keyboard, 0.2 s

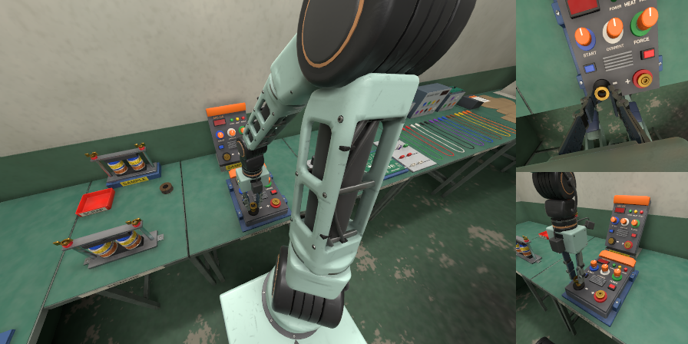R -19 568 377, -1 100 -1, 93 1 37, 30. Base. Camera 681, 0 72 69, 100 0 0

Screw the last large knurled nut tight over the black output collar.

> f2 x15
